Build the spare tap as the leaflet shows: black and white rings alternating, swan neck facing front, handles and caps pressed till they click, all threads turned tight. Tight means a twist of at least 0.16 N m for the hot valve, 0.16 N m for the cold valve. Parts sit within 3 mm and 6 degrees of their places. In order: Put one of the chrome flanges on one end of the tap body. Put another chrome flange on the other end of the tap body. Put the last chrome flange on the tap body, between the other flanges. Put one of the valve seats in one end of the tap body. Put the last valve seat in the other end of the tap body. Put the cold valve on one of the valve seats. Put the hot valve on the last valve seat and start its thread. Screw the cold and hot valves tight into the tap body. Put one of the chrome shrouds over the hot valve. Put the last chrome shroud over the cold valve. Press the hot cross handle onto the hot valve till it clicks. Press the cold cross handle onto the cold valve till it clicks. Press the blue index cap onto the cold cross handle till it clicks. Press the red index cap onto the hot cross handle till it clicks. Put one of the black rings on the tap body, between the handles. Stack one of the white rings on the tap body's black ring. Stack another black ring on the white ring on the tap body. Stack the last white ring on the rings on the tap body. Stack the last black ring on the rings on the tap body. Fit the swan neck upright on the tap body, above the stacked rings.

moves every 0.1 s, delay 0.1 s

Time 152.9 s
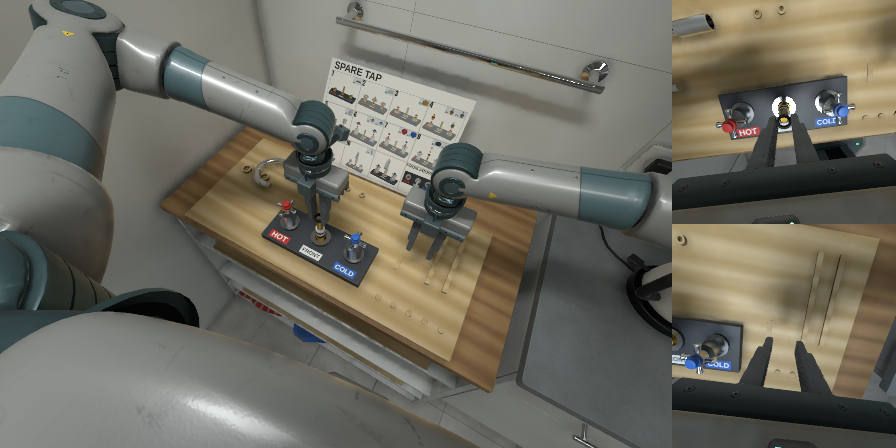C557 R550653335500600500587500450037e622569293 L491648355500600500587500450022e412550361 E524556

L500501498
L500504499
L500507499
L500510499
L500513498e505506501
L500516498e506508501
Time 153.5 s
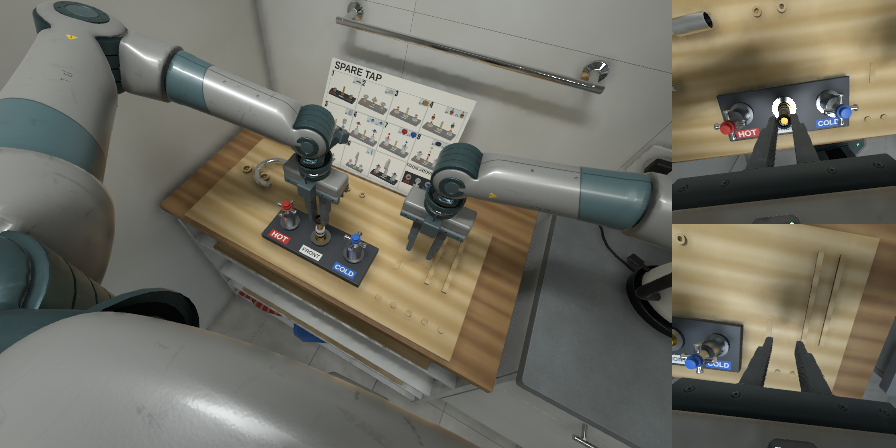C556 R550653335500600500587500450037e622569293 L491650355500600500587500450022e413552361 E524556

L500517498e506509501
L500516498e506509501
L500511498
hold
hold
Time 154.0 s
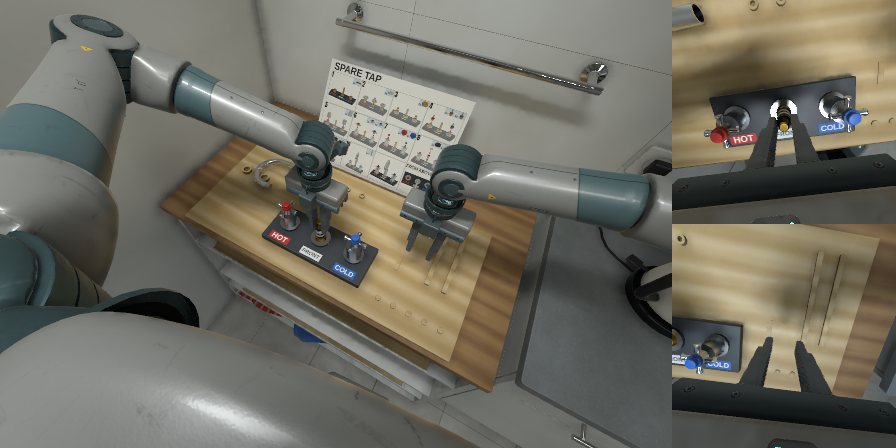C557 R550653335500600500587500450037e622569293 L491658355500600500587500450022e414555361 E524556

hold
L500499499500500500515
hold
hold
hold
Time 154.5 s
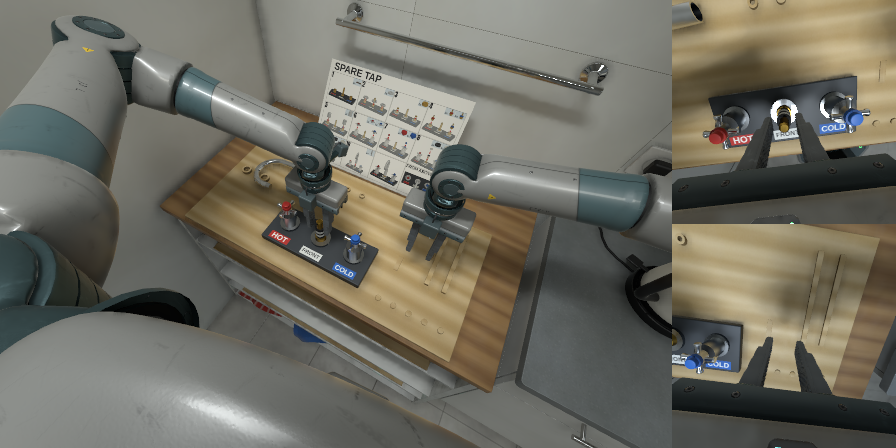C556 R550653335500600500587500450037e622569293 L491658355500600500587500450037e414555361 E524556

L501497499
L501490498
L501480498
L501473499
L500471499
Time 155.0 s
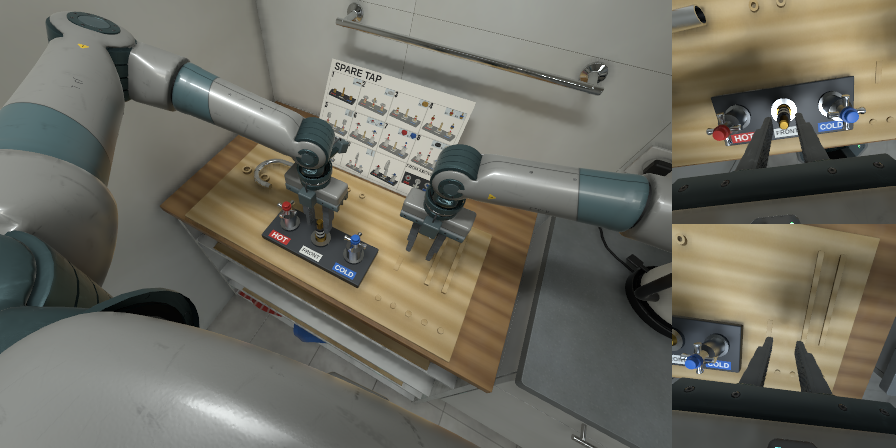C556 R550653335500600500587500450037e622569293 L491653355500600501587500450037e413553361 E524556

L500471499
L500472499
L501480498
hold
L500497498
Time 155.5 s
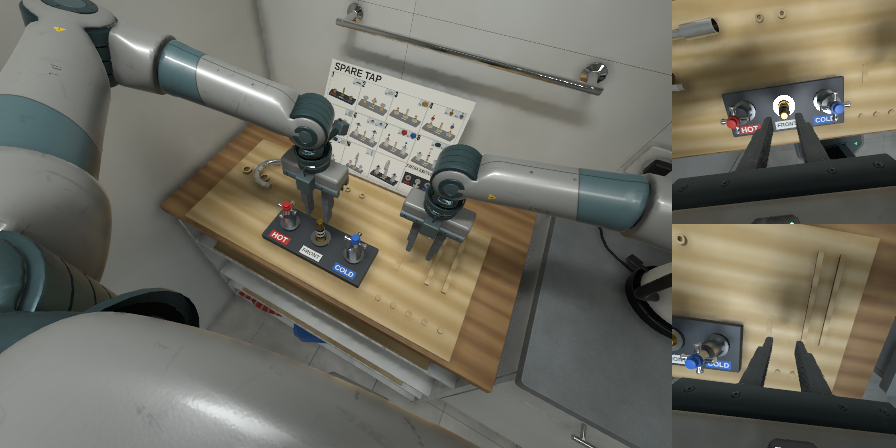C556 R550653335500600500587500450037e622569293 L491643355500600500587500450037e411548361 E524556

hold
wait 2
L496506487
L490514475e497509498
L484522462e495513497
L482526458e494518496
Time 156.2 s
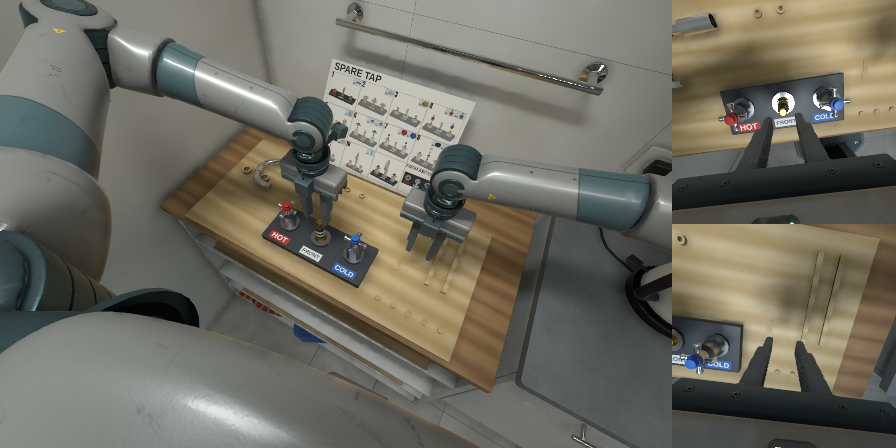C556 R550653335500600500587500450037e622569293 L489646351500600500587500450037e410550360 E524556

L482525457
L483523460
L486518468
L490513476
L495507486
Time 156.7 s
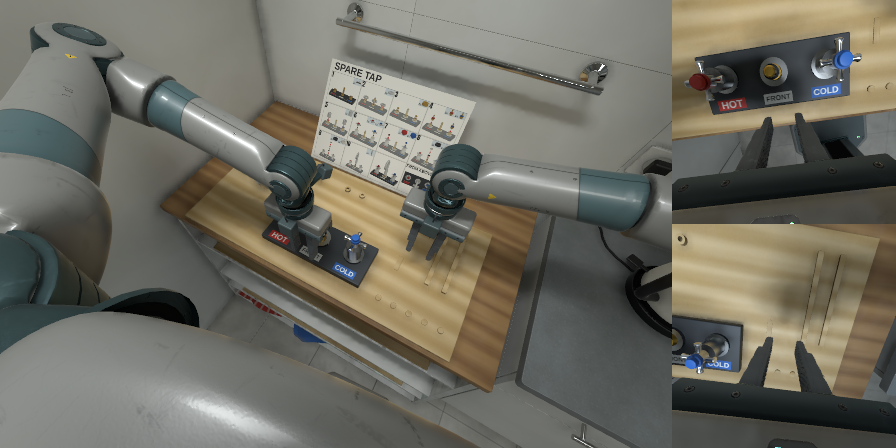C556 R551653335500600500587500450037e622569293 L482656335500600501587500450037e407558358 E524556

hold
hold
hold
B500501499
B500508489
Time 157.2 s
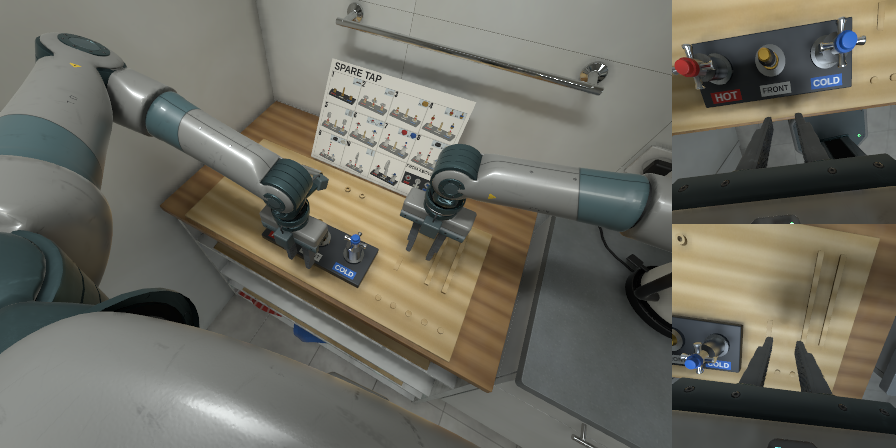C556 R550653335500600500587500450037e622569293 L481658332500600500587500450037e406559358 E524556

B500520472
B501533454
B502541445
B502541446
B501533456
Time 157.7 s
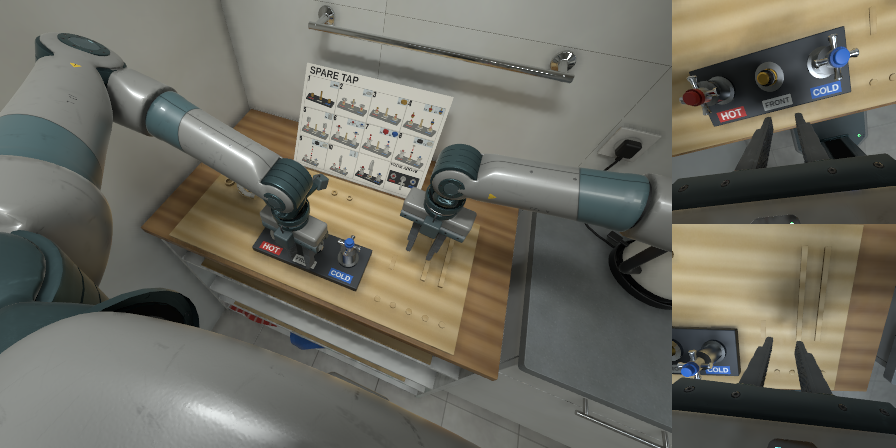C556 R551653336500600500587500450037e623569293 L481658333500600500587500450037e407559358 E524556

B501519473
hold
hold
hold
hold
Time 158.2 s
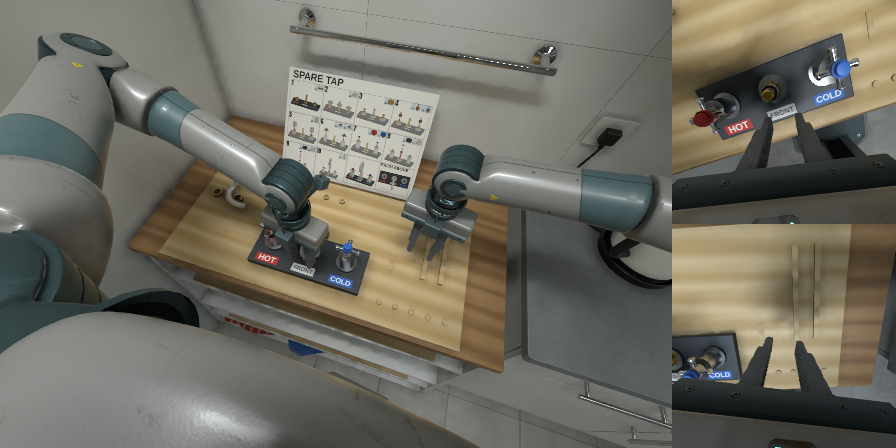C556 R551653335500600500587500450037e622569293 L481658332500600500587500450037e406559358 E524556

hold
hold
hold
hold
hold
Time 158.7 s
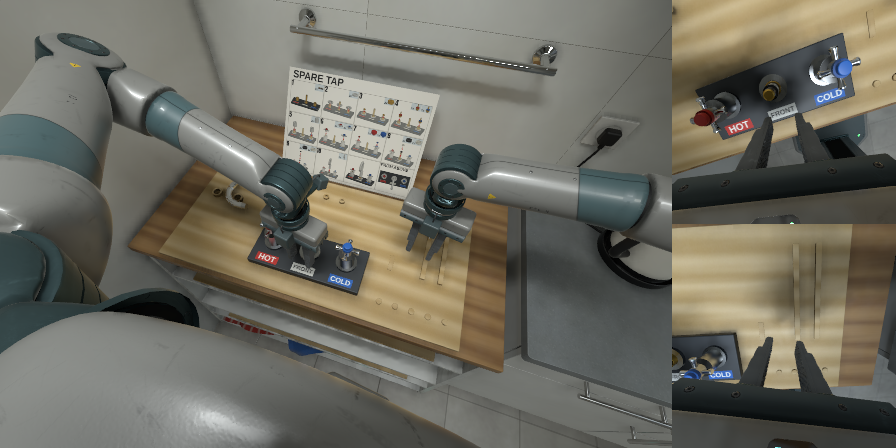C556 R551653335500600500587500450037e622569293 L481658332500600500587500450037e407559358 E524556

hold
hold
R500499499
R502498500 L500497499500501500509
R512494505500498500500 L500485500497503499500
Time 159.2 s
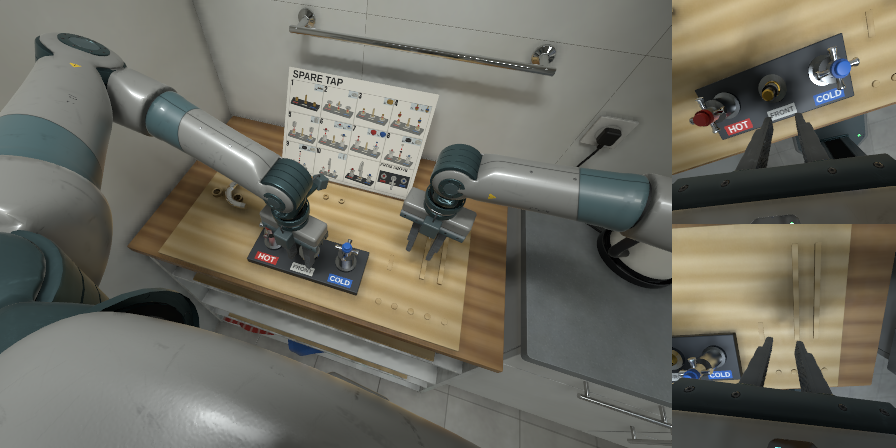C556 R551653335500600500587500450037e622569293 L481658333500600500587500450046e407559358 E524556

R523490512500496500500 L500472503494507497500
R532490517500494500500 L497463512490513494500e473464491
R536493520500493500500 L494461521486519491500e466461486
R537497520500492500500 L491467531484523488500
R534500519501492500500 L490478538485524486500
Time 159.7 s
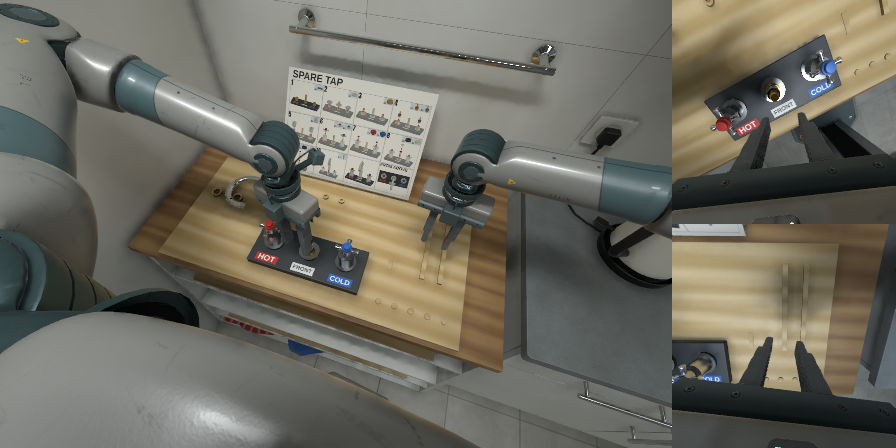C556 R563650343500600499591500457037e627565290 L479644339508598484574484435046e395546353 E524556

R531502517501492500500 L489490542487524484500
R525505514501493500500 L488499547490524481500e482518487
R520507510500493500500 L486506552492525479500e486534488
R513507506 L484513556496525476500e492537491
L484519558501524474500
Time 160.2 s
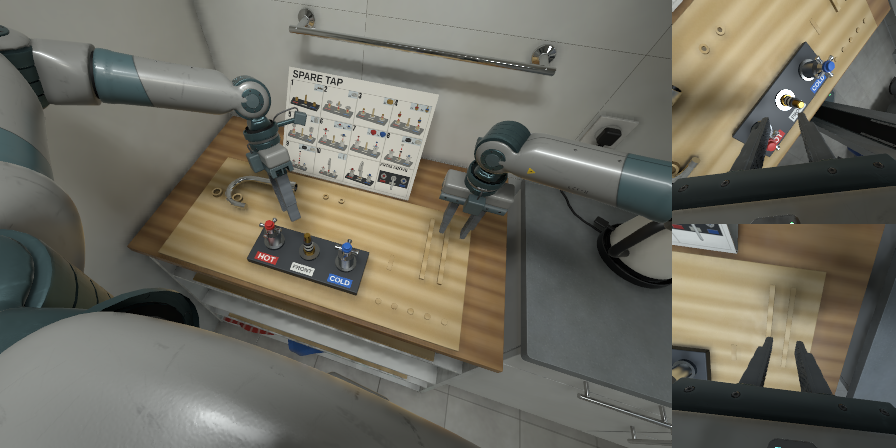C556 R573653349500600500595500467037e629565288 L474644360525590463538456419046e387554347 E524556

L485523560506522473500
L486525560511521472500
L486528560516520472500
L487530560520519471500
L488530557524517471500
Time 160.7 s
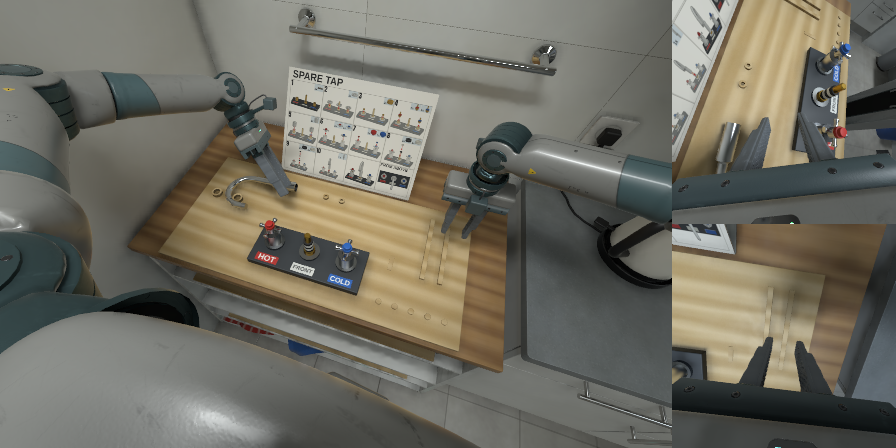C556 R574653349500600500595500468037e630565288 L467655387549579464493462408046e390566347 E524556

L490529552527515471500
L493523539525512476500e515532498
L496515524521509482500
L500507511514505489500
hold
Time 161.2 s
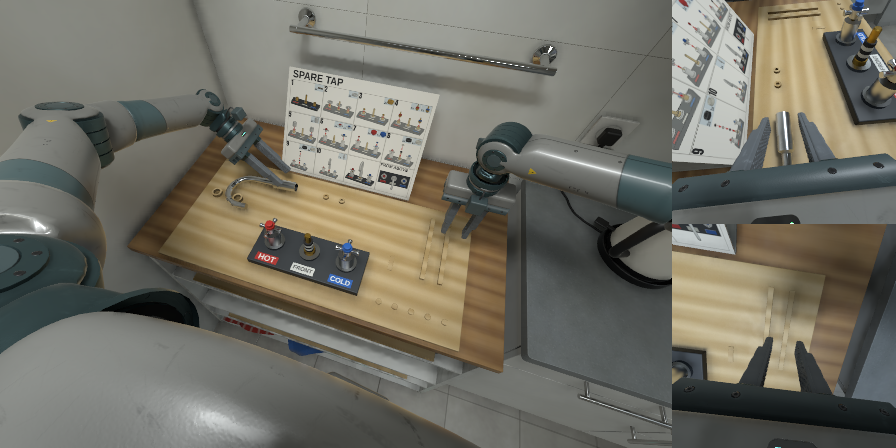C557 R574653349500600500595500468037e630565287 L464664403569569477469499405046e394579345 E524556

hold
hold
hold
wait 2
L502498498
hold
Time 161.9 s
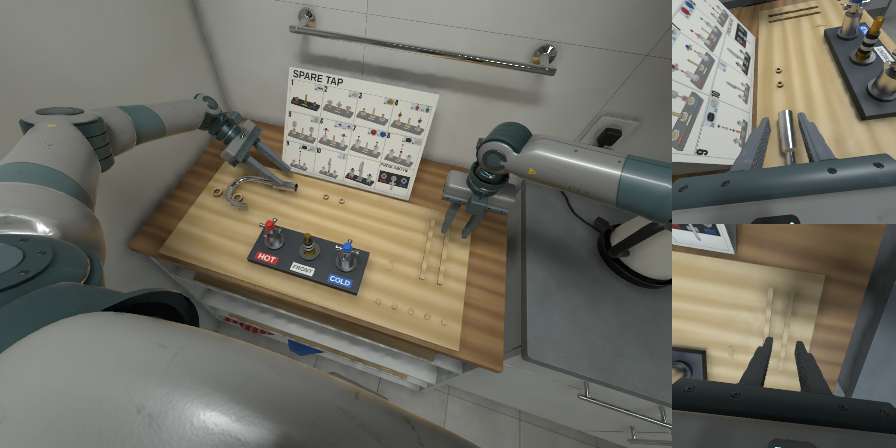C557 R574653349500600500595500468037e630565288 L464664403570568479469502405046e394579345 E524556

hold
hold
L500505498
L499511497
L499519497
L500522498
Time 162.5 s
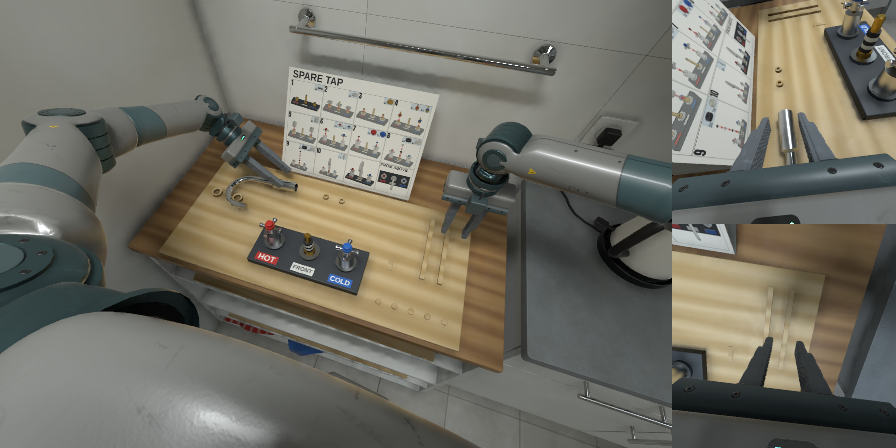C556 R574653349500600500595500468037e630565288 L464667403570568479469502405046e395581345 E524556

L501521498
L501516498
hold
L500503498
hold
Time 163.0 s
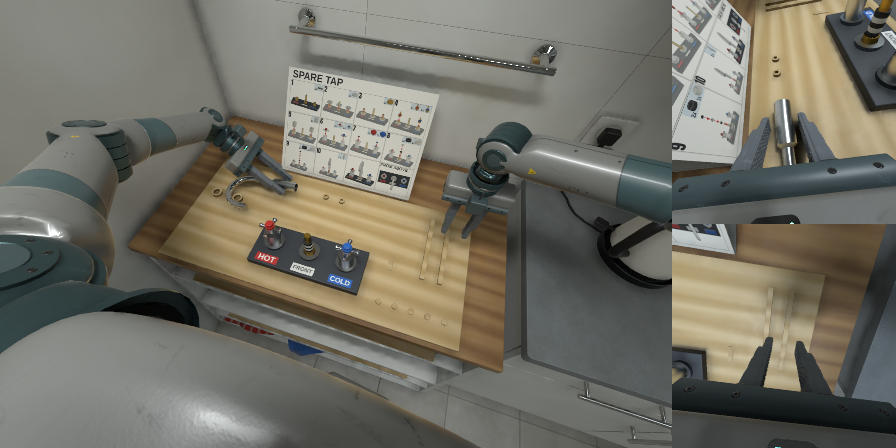C557 R574653349500600500595500468037e630565288 L464674403570568478469502405046e399586345 E524556

L500499499500500500469
hold
hold
hold
hold
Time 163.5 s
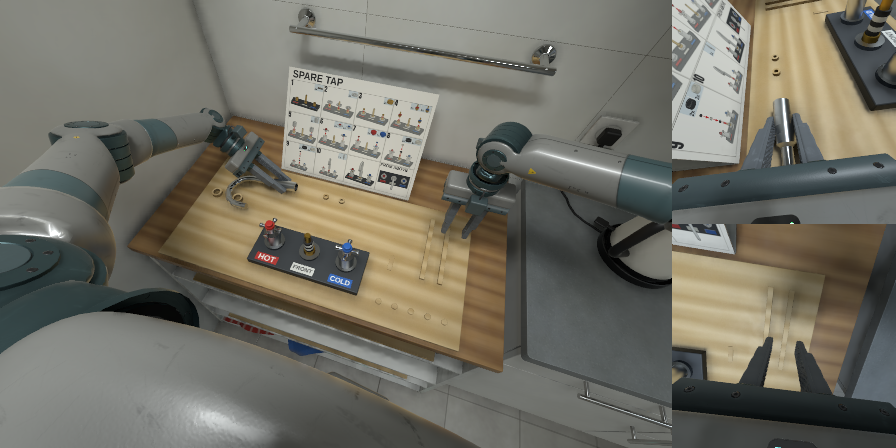C556 R574653349500600500595500468037e630565288 L464674403570568478469501405030e399586345 E524556

hold
L500487498500500501500
L501477497500501504500e491481503
L502470490499503513500
L504472480498505522500
L506473471497506528500
L508473465498507530500
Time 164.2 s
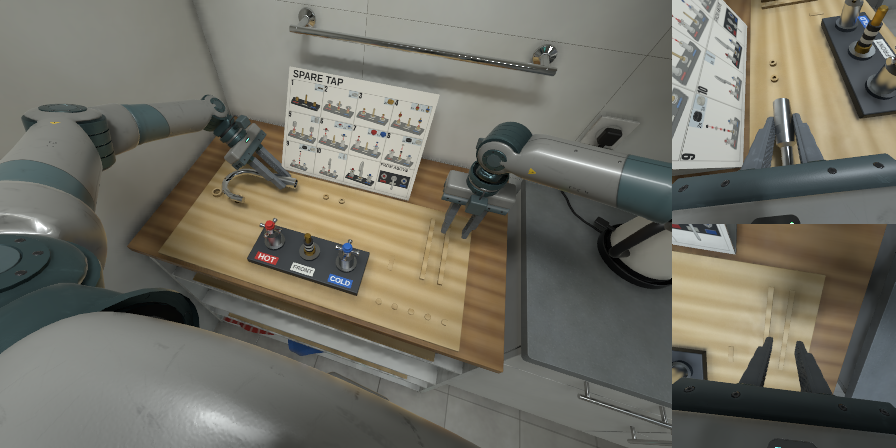C557 R574653349500600500595500468037e630565287 L465666399558578475466495406030e393573347 E524556

L511471460498507531500
L512470457499507531500
L513469454501506532500e523469520
L514468453503506532500e530470522
L515468452506506531500e536473523
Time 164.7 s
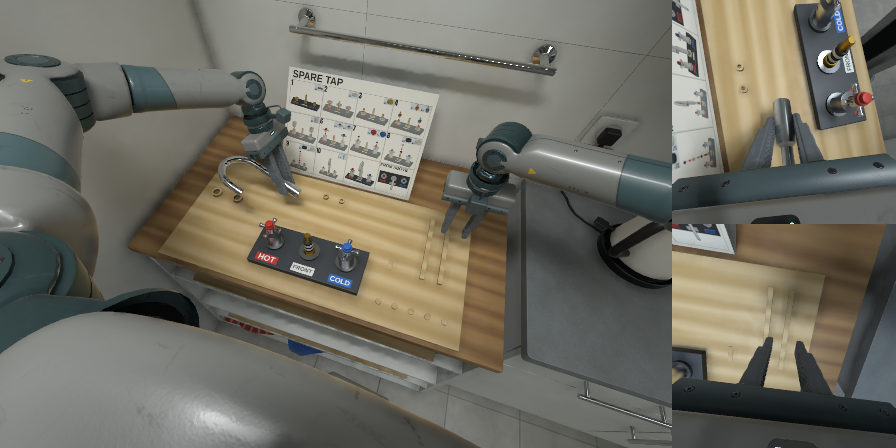C557 R574653349500600500595500468037e630565288 L470654382516595472464479409030e397558353 E524556

L516469452508506530500e544478524
L516471453511506529500e553480525
L516472455513506529500e560483525
L516475457515506528500e570488524
L516477459517506526500e576492521
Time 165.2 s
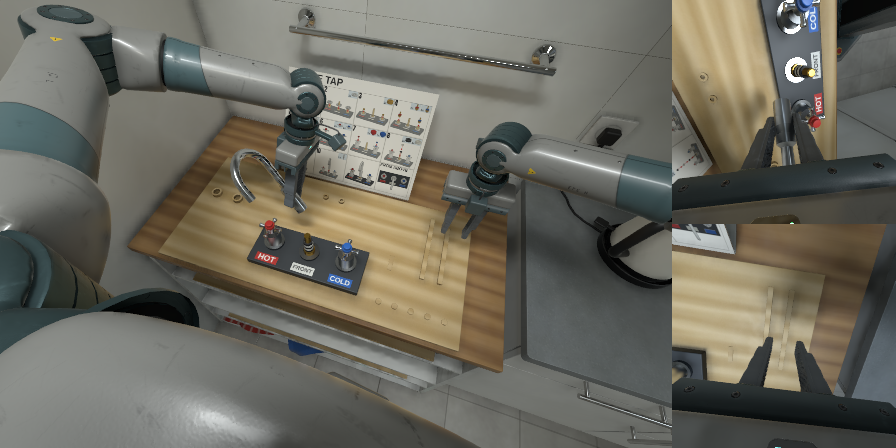C557 R574653349500600500595500468037e629565288 L476642363473595487467478408030e417549363 E524556

L515483462519506525500e585497517
L515487466520506523500e592494512
L512496472519506522500e595494506
L510503478518506520500e594496499
L506509485515504516500e577499495
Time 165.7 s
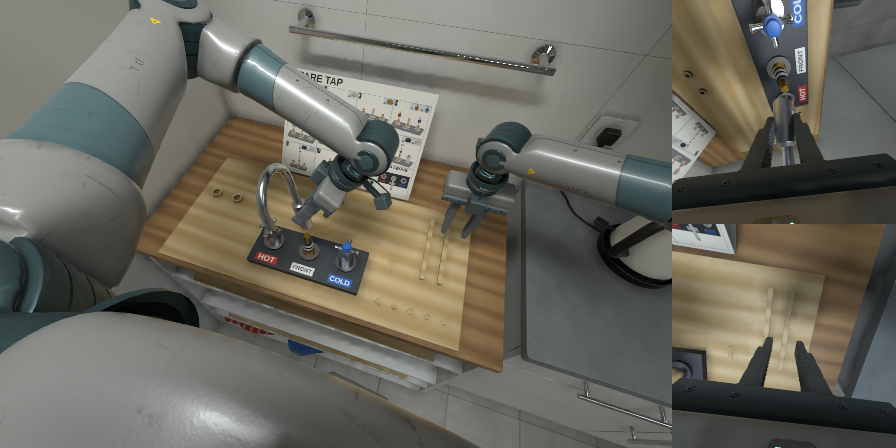C556 R573653349500600500595500468037e629565288 L482637349442580516464493407030e454547367 E524556

L503512491511503511500e556505493
L500508496e529504495
L499504498502501502500
hold
L499499499
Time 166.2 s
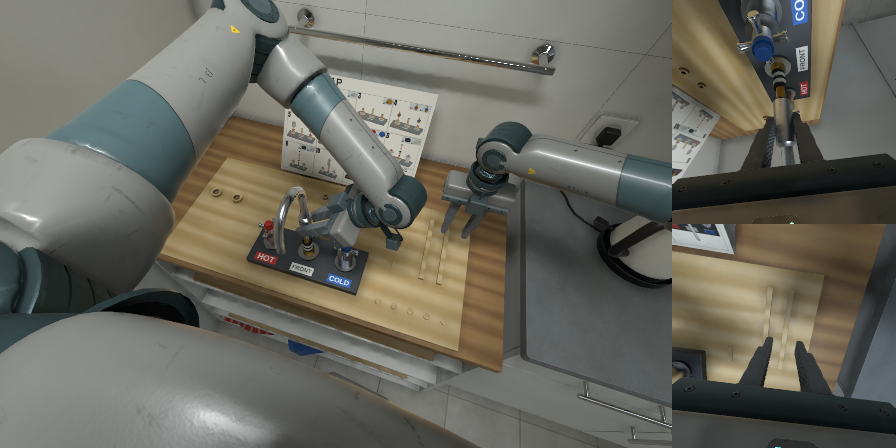C556 R573653349500600500595500468037e629565288 L483641346433569528461500408030e469548365 E524556

hold
hold
hold
L499499499
L498500500
hold
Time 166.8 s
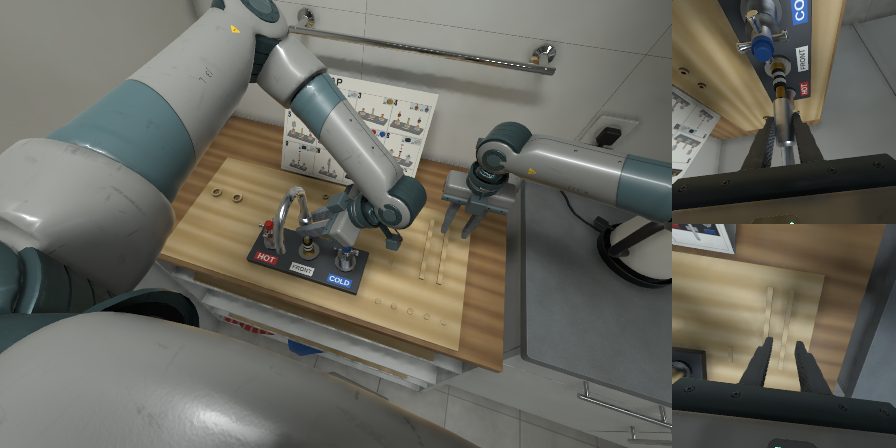C556 R573653349500600500595500468037e629565288 L483641346434569528461500408030e468547366 E524556

hold
hold
L499507499
L498515499500501501500
L497519499
L498517499
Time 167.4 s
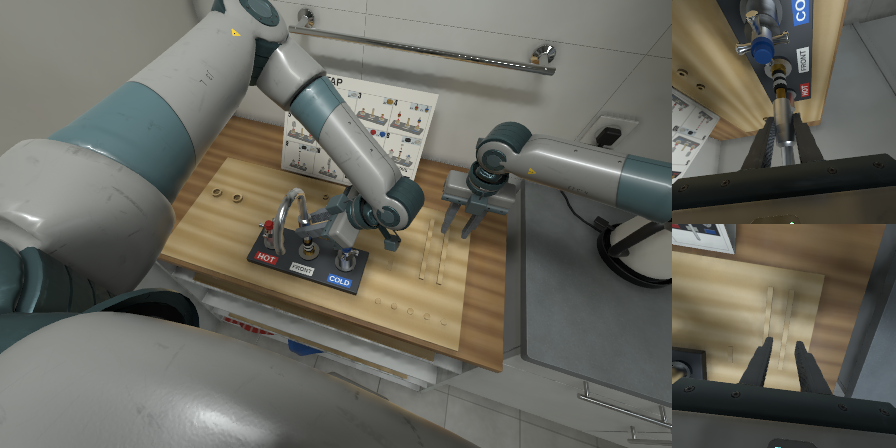C556 R573653349500600500595500468037e629565288 L482644346433569529460500408030e469551365 E524556

L500514498
L500511498
L500506498
hold
hold
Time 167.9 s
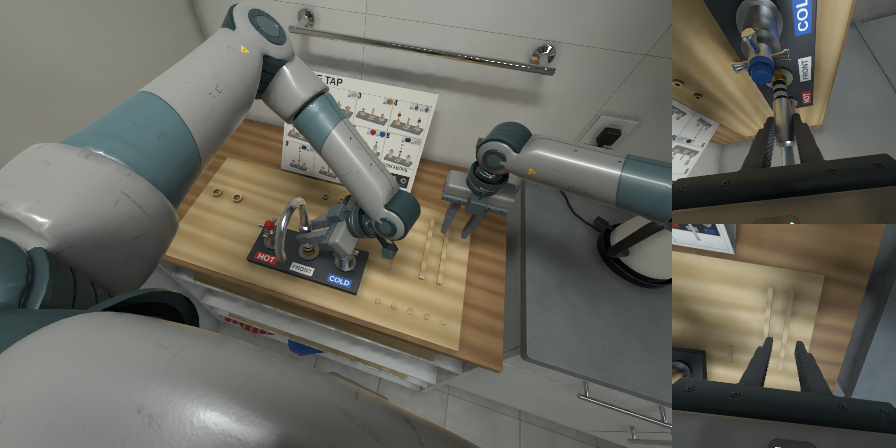C556 R573653349500600500595500468037e629565288 L482649346433568529460500408030e470554365 E524556

hold
L499501499
L499499499
L498496499
hold
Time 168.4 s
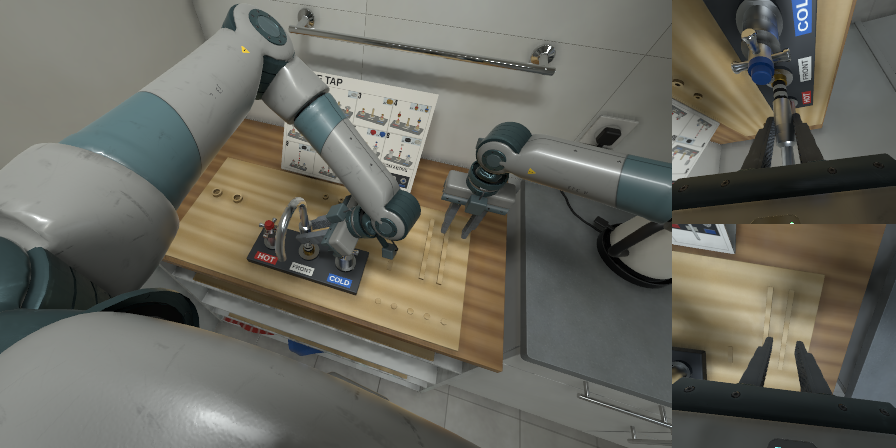C556 R573653349500600500595500468037e629565288 L482649346433568529460500408030e470554365 E524556

L499498499
L499501499
L500503499
L500504498
L500499499
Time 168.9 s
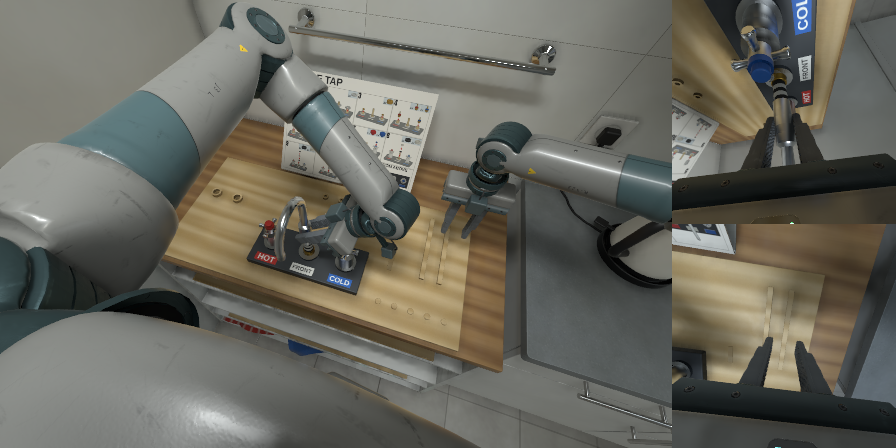C556 R573653349500600500595500468037e629565288 L482649346433568529460500408030e469554365 E524556

L499498499
hold
L499499499
hold
hold
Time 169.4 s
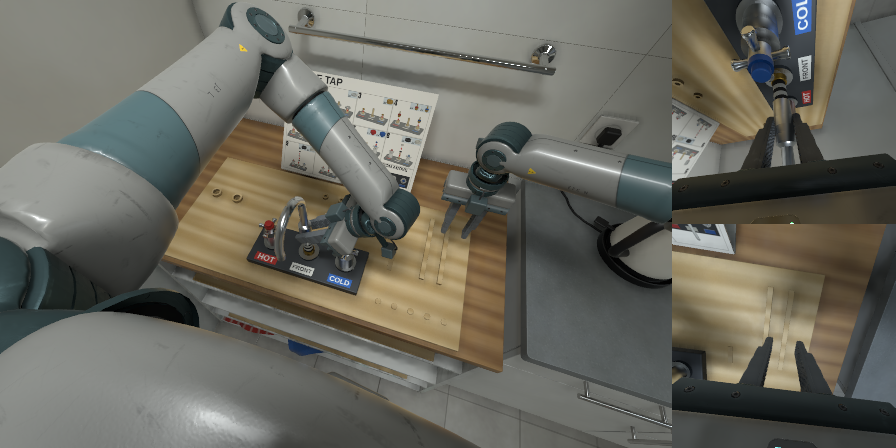C556 R573653349500600500595500468037e629565288 L482649346433569529460500408030e469554365 E524556

L499501499
L499503499
hold
hold
hold
L499501499
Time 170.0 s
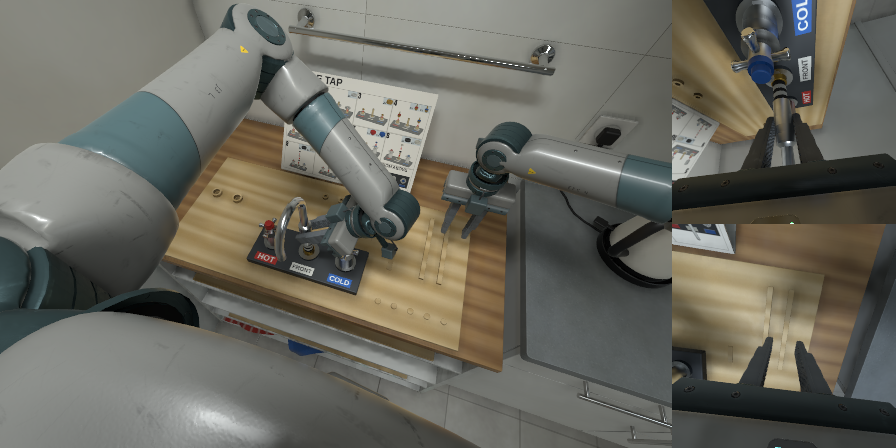C556 R573653349500600500595500468037e629565288 L482649346433568529460500408030e469554365 E524556

L499499499
L498496499
hold
L499498499
L500501499
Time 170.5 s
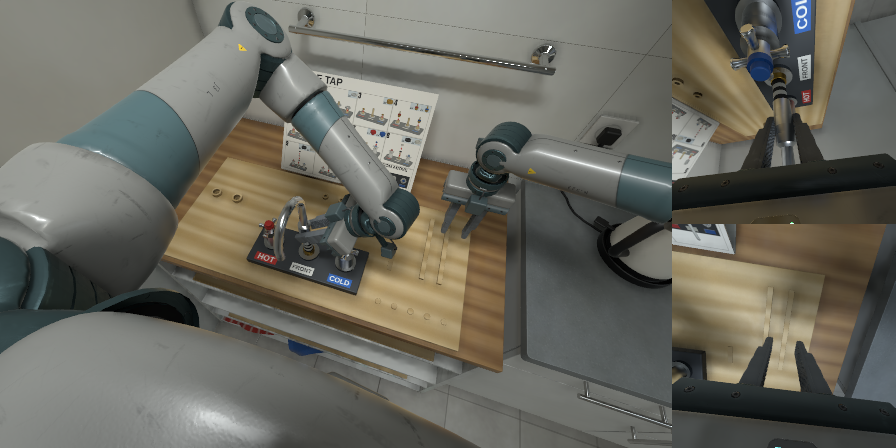C557 R573653349500600500595500468037e629565288 L482648346433569529460500408030e469553365 E524556

L500503499
L500504499
L500499499
hold
hold
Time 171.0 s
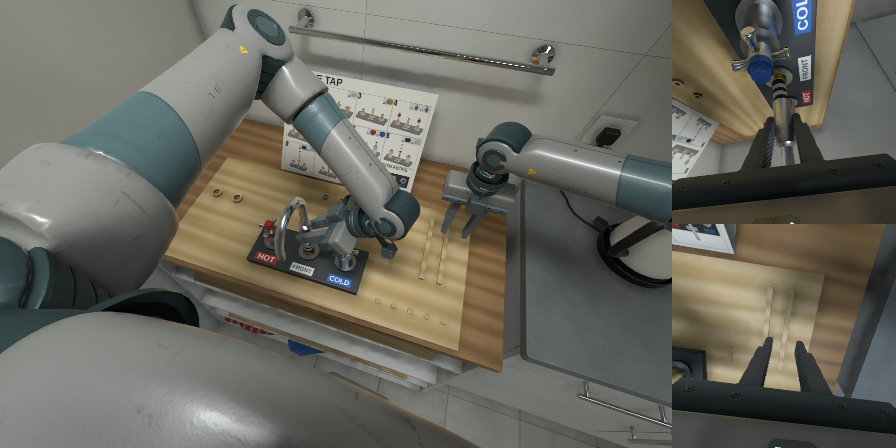C556 R573653349500600500595500468037e629565288 L482649346433568529460500408030e469554365 E524556

L499499499
hold
hold
L499501499
L499502499
L499503499
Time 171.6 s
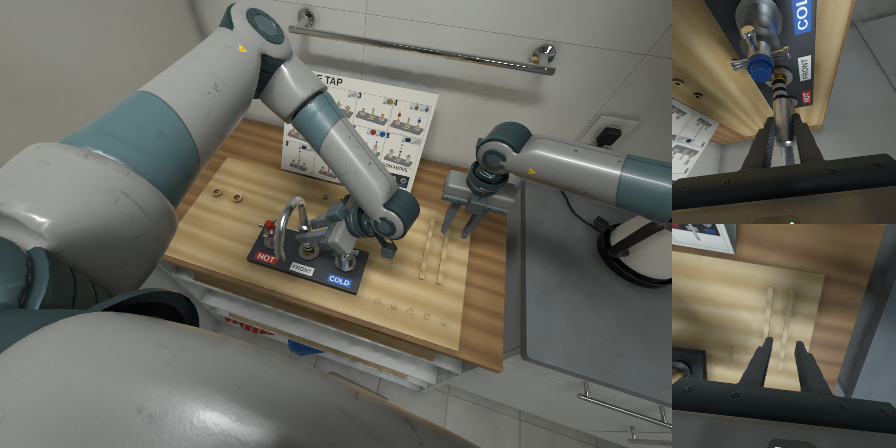C556 R573653349500600500595500468037e629565288 L482649346433569529460500408030e469554365 E524556

hold
L499502499
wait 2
L499501499
L499499498
L500496498
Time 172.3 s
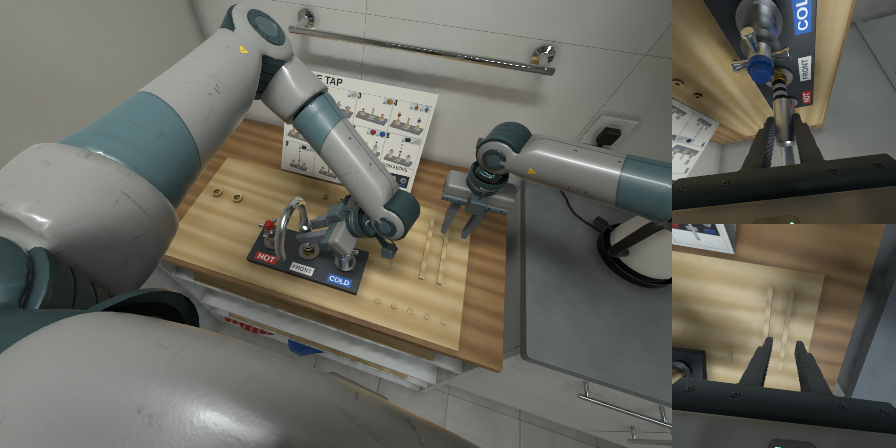C556 R573653349500600500595500468037e629565288 L482649346433568529460500408030e469554365 E524556

L500495498
L500497498
L500500499
L500503499
L500504499
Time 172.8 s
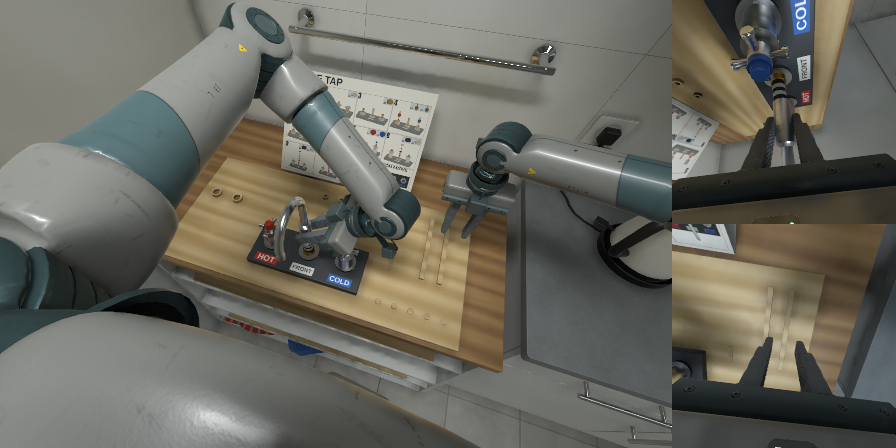C556 R573653349500600500595500468037e629565288 L482649346433569529460500408030e469554365 E524556

L500505499
L500505499
L500505499
L499504499
L499504499
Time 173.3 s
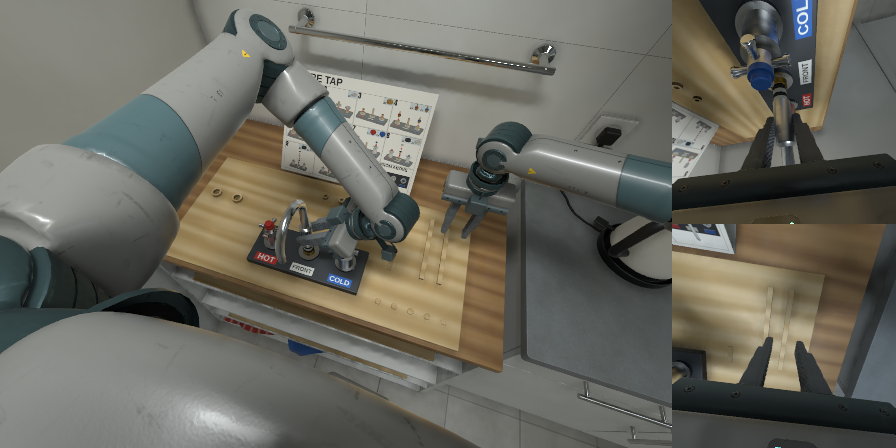C556 R573653349500600500595500468037e629565288 L482651346433568529460500408030e470556365 E524556

L499499499
hold
hold
hold
hold
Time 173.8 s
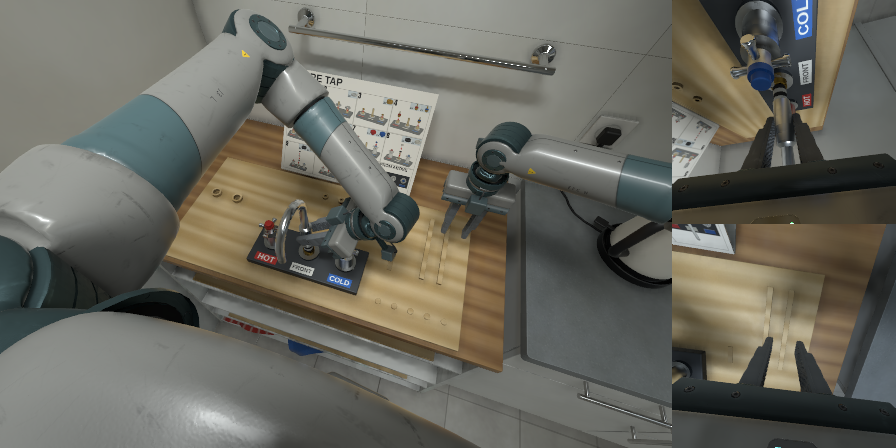C557 R573653349500600500595500468037e629565288 L482651346433569529460500408030e469556365 E524556

hold
L499501499
L499502499500500500500
hold
L499502499
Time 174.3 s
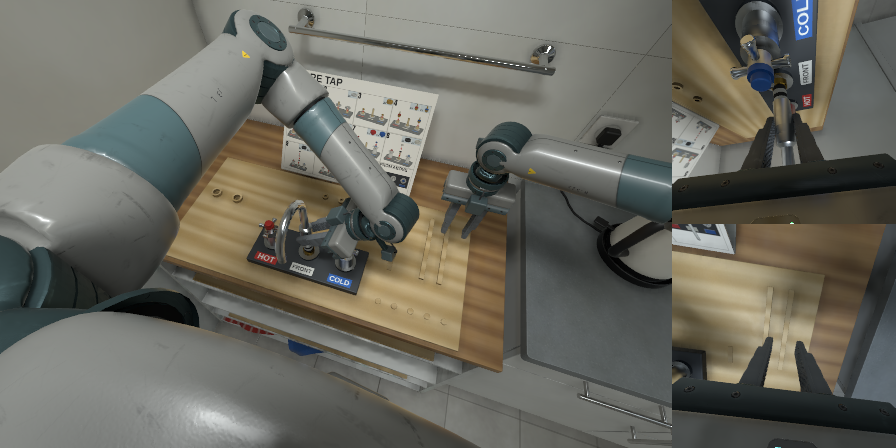C556 R573653349500600500595500468037e629565288 L482652346433569529460500408030e469556365 E524556

hold
hold
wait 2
L500500499
L499502499
L499504499
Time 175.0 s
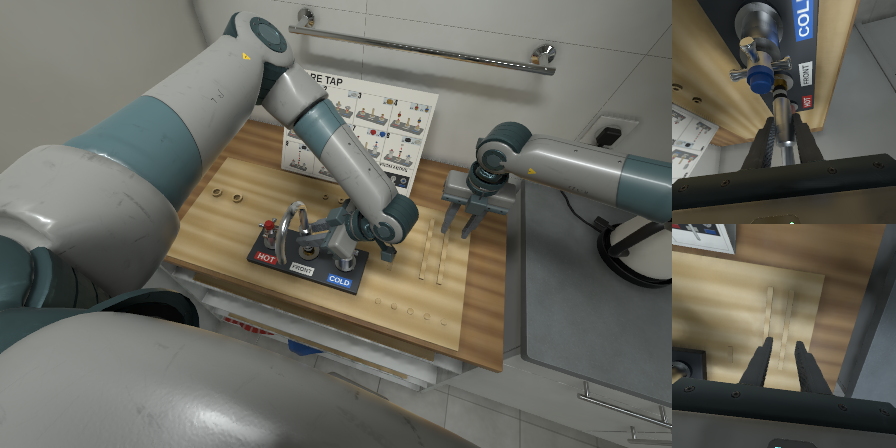C556 R573653349500600500595500468037e629565288 L482652346433569529460500408030e470557365 E524556

L499505499
L500505499
L499499499
L499499499
hold
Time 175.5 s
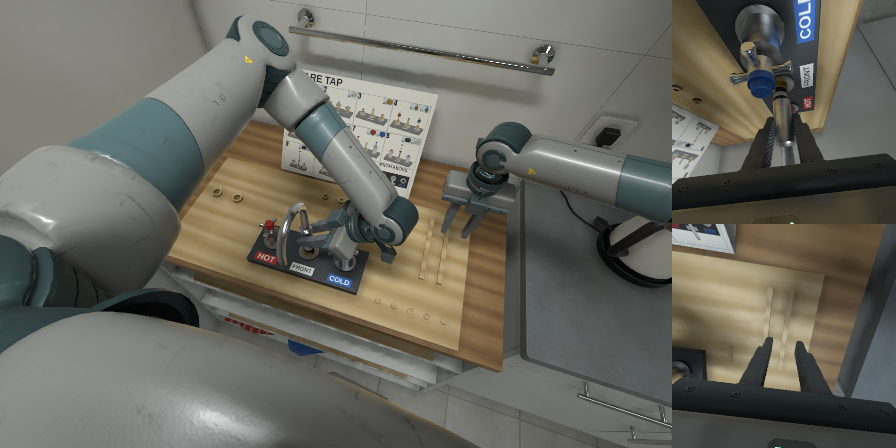C556 R573653349500600500595500468037e629565288 L482653346433568530460500408030e470557365 E524556

hold
hold
hold
L500500498
L500502499
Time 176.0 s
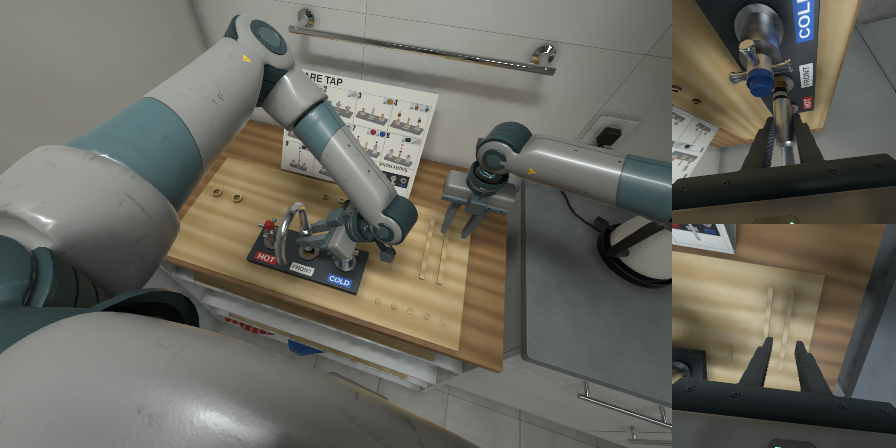C556 R573653349500600500595500468037e629565288 L482653346434569529460500408030e469557365 E524556

hold
hold
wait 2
L499500499
L499502499
L499504499
